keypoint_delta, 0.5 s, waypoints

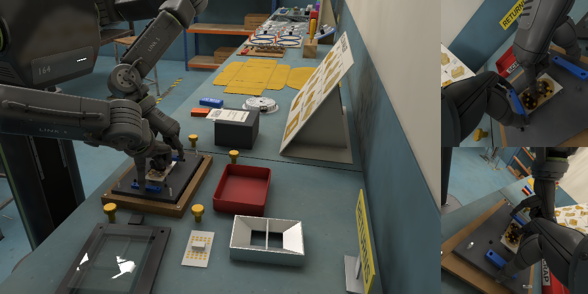R -156 424 656, 2 100 3, 27 -4 96, 58, tips 12 -8 104, 12 88 104, 5 37 62, -9 34 56, -18 33 50. L -134 419 738, 0 100 0, -96 0 26, 41, tips 13 -3 105, 11 -76 105, 6 -38 53, -8 -34 48, -18 -35 43. Base. Camera 473, 0 47 88, 100 1 0

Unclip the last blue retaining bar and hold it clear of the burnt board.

R501509503500497507491502479t500500500i503490503m500500500r500500500l500500500 L501497499514500497485500505t502457490i506544490m500500501r500500500l500500500 B500500500
